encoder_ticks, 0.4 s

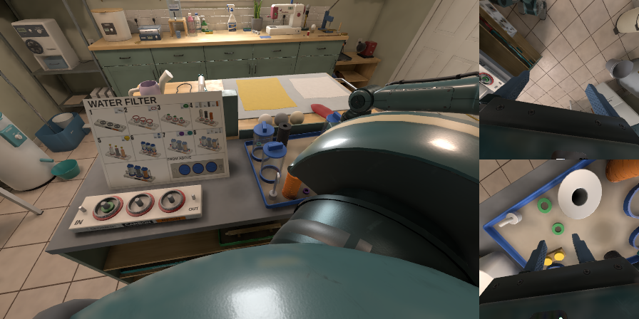R joints 66 123 -93 109 97 -63 31, 167 -593 975, 2 1 -100, 74 67 2, 50. L joints 141 84 -112 111 -74 115 -150, 330 419 1206, 0 0 -100, 0 100 0, 110. Torso joints 474. Base. Head -45 46. Camera 86 -57 1404, 49 -49 -72, -71 -71 0
2796,3451,995,3284,3147,1326,2400,50,3655,3009,774,3316,1205,3356,338,110,474,0,0,2048,1537,2568

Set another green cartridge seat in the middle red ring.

2787,3402,914,3248,3126,1414,2411,50,3655,3009,774,3317,1205,3357,338,110,474,0,0,2048,1538,2568
